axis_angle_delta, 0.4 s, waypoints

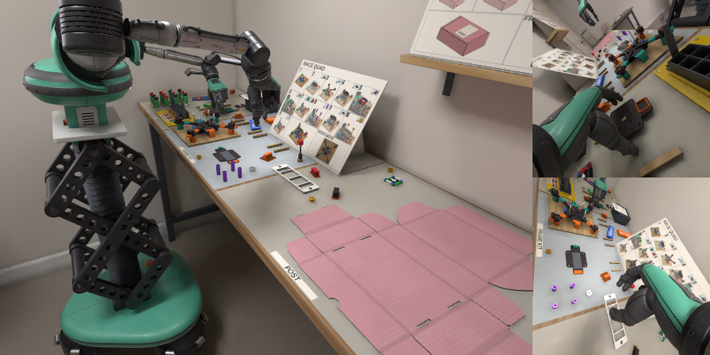R 387 -366 186, 1 0 -100, 65 76 1, 44, tips 15 17 124, 23 76 126, 6 76 125, -10 40 66, -21 39 60. L 506 275 23, 0 -19 -98, 9 98 -19, 92, tips 15 8 124, 24 -99 126, 6 -98 125, -9 -40 66, -22 -39 59. Base. Camera -44 -1193 494, 42 78 -47, 88 -48 -1

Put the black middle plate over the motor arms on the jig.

right position: 0.0 0.0 0.0; gripper: 4.4; thumb: 0.0 0.0 0.0; ring: 0.0 0.0 -0.1; little: 0.0 0.0 0.0
left position: 0.0 -0.1 -0.2; rotation: 1.00 0.00 0.00 1.8; gripper: 8.9; thumb: 0.0 -0.3 0.0; index: 0.0 0.0 0.0; middle: 0.0 0.0 0.0; ring: 0.0 0.0 0.0; little: 0.0 0.0 0.0
base: 0.0 0.0 0.0
